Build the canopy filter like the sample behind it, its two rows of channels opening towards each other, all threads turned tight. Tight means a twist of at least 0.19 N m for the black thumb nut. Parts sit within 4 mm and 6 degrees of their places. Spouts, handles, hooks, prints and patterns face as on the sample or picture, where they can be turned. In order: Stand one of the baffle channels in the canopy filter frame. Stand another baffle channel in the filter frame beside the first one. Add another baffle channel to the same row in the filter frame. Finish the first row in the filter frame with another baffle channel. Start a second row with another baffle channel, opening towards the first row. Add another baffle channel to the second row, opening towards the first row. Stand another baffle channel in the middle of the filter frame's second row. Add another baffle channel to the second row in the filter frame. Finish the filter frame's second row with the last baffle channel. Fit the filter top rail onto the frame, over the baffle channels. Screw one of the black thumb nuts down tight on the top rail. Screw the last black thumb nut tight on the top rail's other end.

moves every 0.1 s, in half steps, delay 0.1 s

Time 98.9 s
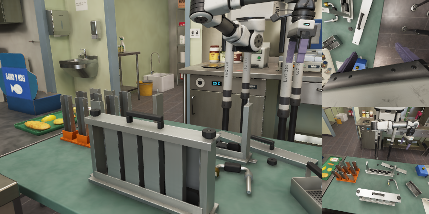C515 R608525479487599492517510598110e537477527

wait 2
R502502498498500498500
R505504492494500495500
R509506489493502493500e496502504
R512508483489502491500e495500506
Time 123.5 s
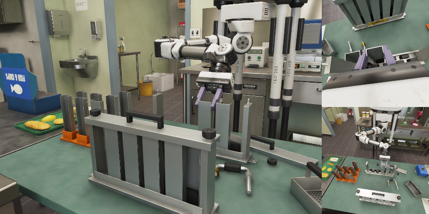C515 R528555454458563435415498553042e500515564

R500502500500500500510
R500502500500500500505
hold
hold
R503490508
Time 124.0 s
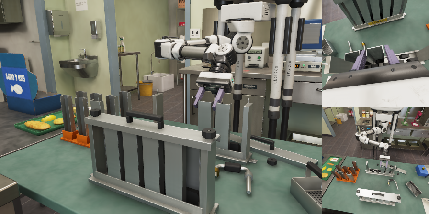C515 R528555454458563435415498553052e500516564

R512474521
R517450532502500498500e497466512
R519428534506500495500
R495428536515500491518
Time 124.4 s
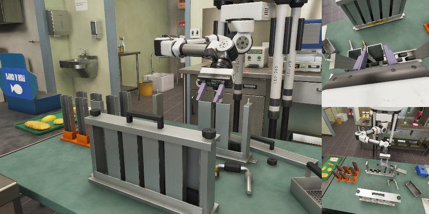C515 R531551457458564435415498553047e499513566

R458448541523500486500
R420472545530500482500
R403490550530500482500
R399502553528500482500
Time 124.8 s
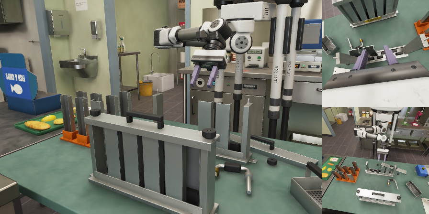C515 R524540465464575445415498553054e499504574

R401506554526500482500
R401506554525500484500
R399504553527500484500
R399504553527500484500
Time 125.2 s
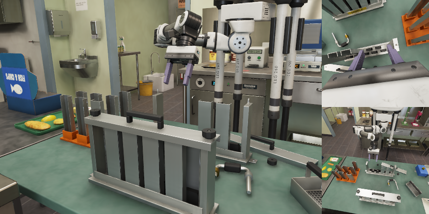C515 R504540477475588460415499552065e499503586

R399504553527500484500
R401508556527502484500
R401510556527502484500
R403516554527500484500
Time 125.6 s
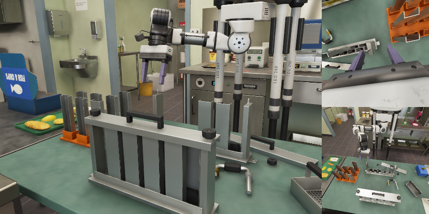C515 R484541488486596477415500552065e499501589

R405520552525500484500
R416522547523500486500
R432520538519500490500
R456514524512500495500
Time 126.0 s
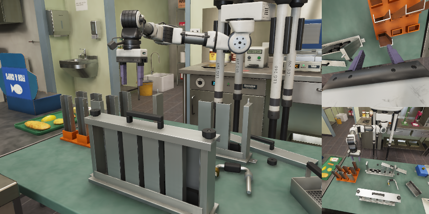C515 R466544499497600494415501552065e499500585

R479506510506500499500
hold
R500500500
hold
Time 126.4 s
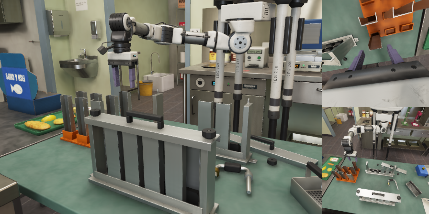C515 R460546502500600500415500552065e499500582

R500504500
R500520498
R500540498
R500552498
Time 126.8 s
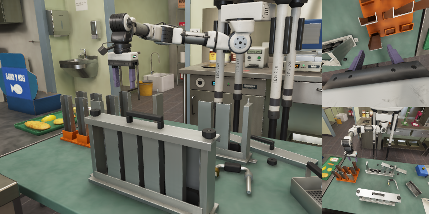C515 R460547502500600500415500552065e499501582

R500552500500498500460e498534504
R500532500500498500460
R500514500500500500460
hold
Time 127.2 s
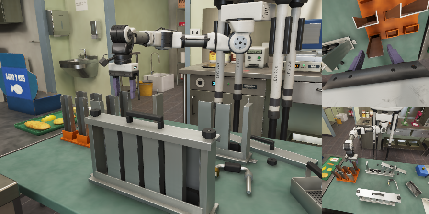C515 R460557502500600500414500552065e498507582

R500500500500500500460
R500498500500500500460
R500496500500500500490
R500480498500500500490
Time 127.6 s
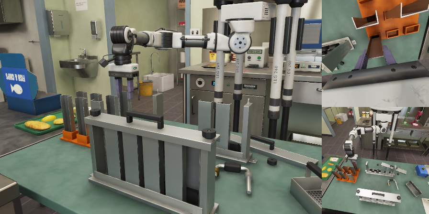C515 R460557502500600500415500552042e498507582

R500462498500500500490
R500450498
R500448498
R507450489500496500500
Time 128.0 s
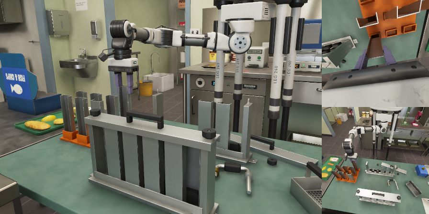C515 R460551501500600500415500552042e499503582

R516456477500488500500
R521470468500466500500
R523480466500444500500
R525488462500426500500
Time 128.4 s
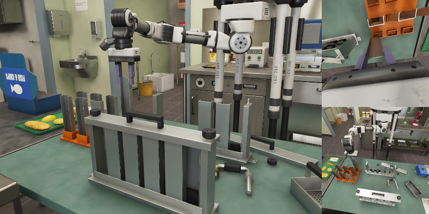C515 R462542497500600500410500543042e499499578

R528490458500418500500
R528492452500416500500
R530496450500416500500
R533500449500416500500
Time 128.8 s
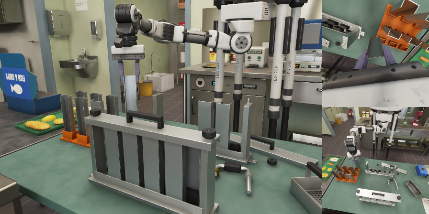C515 R468540489500600500400500490042e500498571

R535502449500414500500
R535502449500414500500
R536502451500416500500
R538500455500416500500
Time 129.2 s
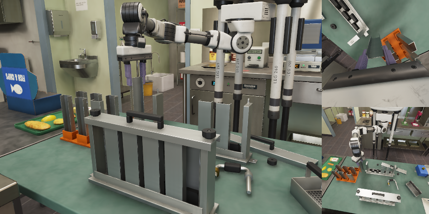C515 R474540479500600500423500436042e501498563

R542500459498414498500
R545500464498414498500
R547500468500416500500
R549498472500416500500
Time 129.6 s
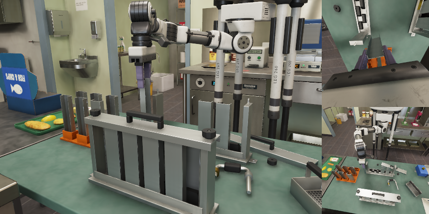C515 R482540470500600500472500404042e502499556

R550498478500416500500e504508478
R554500483500414500500
R555502487500414500500
R557502491500414498500
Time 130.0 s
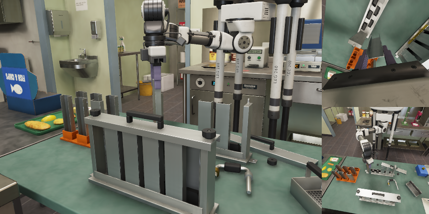C515 R492540465500600500530500405042e503500552

R561504493500418498500e502488498
R567510496500428500500e502484502
R572514498500444500500e502490500
R570522500500466498500
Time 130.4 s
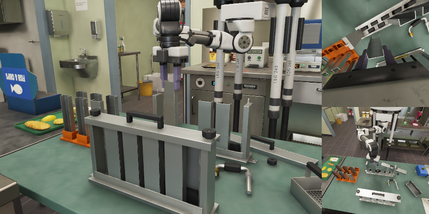C515 R505541463500600500576500435042e504498552

R562522499
R538514499
R516506499
hold
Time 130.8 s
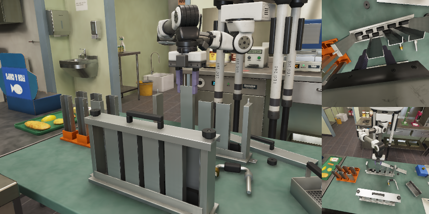C515 R517545463500600500585500448042e504499551

hold
hold
R502514502500500502500
R504530502498498504500
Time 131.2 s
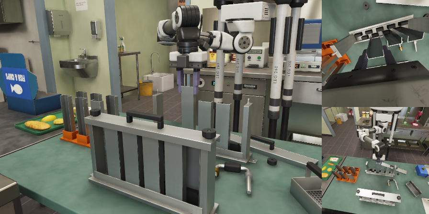C515 R517545463501600500585499447042e504500551

R504542502
R500540500500500502500
R500536500
R500530500
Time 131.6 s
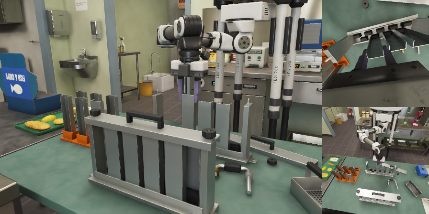C515 R517553463499600500585501448042e503503552

R500520500
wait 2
R500502500500500500510
R500502500500500500505
hold
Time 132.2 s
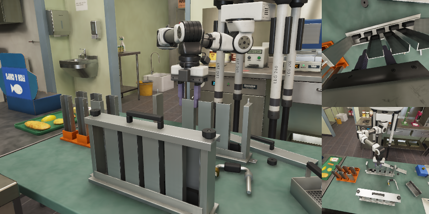C515 R517556463499600500585501448042e503505552

hold
hold
hold
R500490500
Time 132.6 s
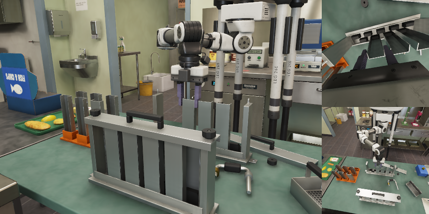C515 R517556463499600499585501448047e503505552

R500466500
R494446499498508502500
R484438503494520501500
R467448505490538501518
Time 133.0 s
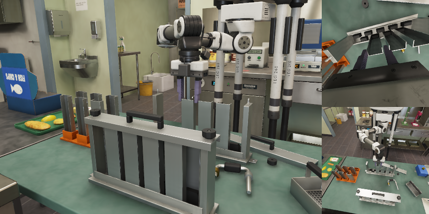C515 R517550463498600499585501447047e503502552

R455460506488554503500
R445476505484566503500
R441484507480572500500
R437490509478576496500
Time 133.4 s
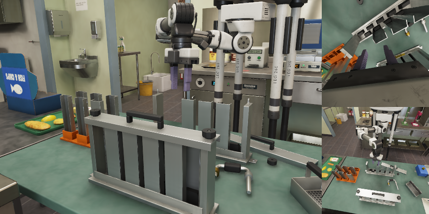C515 R509542464495600492562497421048e502497557

R437492509476576494500
R437496507476576494500e490516543
R435498506475576492500
R435500506473574490500
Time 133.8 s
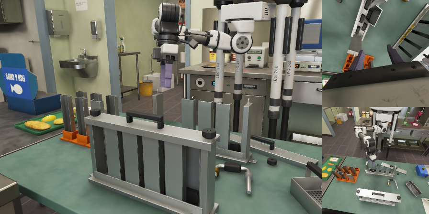C515 R496540466490597480514481403065e500499567

R435500508473574490500
R437502509473574488500
R437504507471572483500
R435504506469572481500
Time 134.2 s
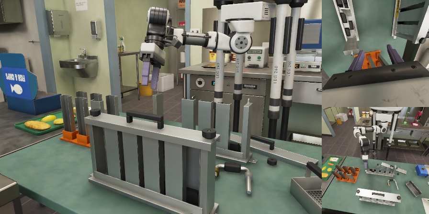C515 R484540468484593468463464414065e499502575

R435506508468570481500
R437506509468570481500
R435508508466568479500
R437508509464568475500
